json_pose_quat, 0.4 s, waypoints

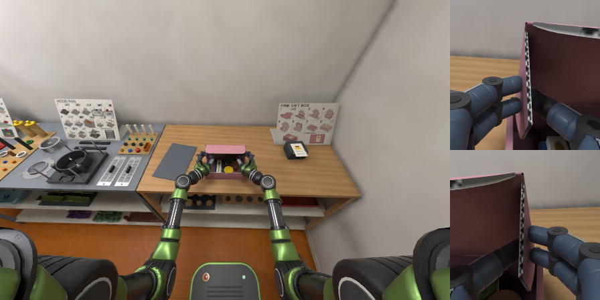R 678 -112 154, 99 9 -14, 9 -100 0, 0, tips 0 -7 143, 12 10 145, -12 10 145. L 679 106 154, 99 -10 -14, -10 -99 0, 0, tips 0 7 144, 12 -9 145, -12 -9 145. Base. Head 0 48. Camera 111 0 822, 67 0 -74, 0 -100 0
{"right": {"position": [0.678, -0.112, 0.154], "rotation": [0.030, -0.754, -0.035, -0.655], "gripper": 0.000, "thumb": [0.000, -0.007, 0.143], "index": [0.012, 0.010, 0.145], "middle": [-0.012, 0.010, 0.145]}, "left": {"position": [0.679, 0.106, 0.154], "rotation": [0.034, 0.753, -0.039, 0.656], "gripper": 0.000, "thumb": [0.000, 0.007, 0.144], "index": [0.012, -0.009, 0.145], "middle": [-0.012, -0.009, 0.145]}, "base": [0.000, 0.000, 0.000], "head": [0.001, 0.837]}

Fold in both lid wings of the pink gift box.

{"right": {"position": [0.653, -0.111, 0.115], "rotation": [0.032, -0.728, -0.033, -0.684], "thumb": [0.000, -0.001, 0.141], "index": [0.012, 0.000, 0.141], "middle": [-0.012, 0.005, 0.144]}, "left": {"position": [0.655, 0.104, 0.115], "rotation": [0.038, 0.727, -0.042, 0.684], "thumb": [0.000, 0.000, 0.140], "index": [0.012, -0.001, 0.142], "middle": [-0.012, -0.002, 0.142]}, "head": [0.003, 0.838]}
